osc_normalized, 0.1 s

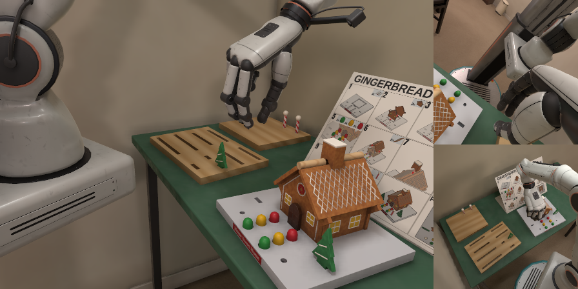R 394 -232 986, 6 10 -99, -90 43 -1, 18, tips 21 47 176, 34 87 178, 9 86 178, -14 57 93, -30 55 85. Base. Camera -176 -561 1181, 75 55 -37, 60 -80 3

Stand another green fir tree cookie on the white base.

[0.067, 0.123, -0.047, -0.030, 0.018, 0.025, 0.73, 0.000, 0.000, 0.000, 0.000, 0.000, 0.000, 0.000, 0.000, 0.000, 0.000, 0.000, 0.000, 0.000, 0.000, 0.000, 0.000, 0.000, 0.000]
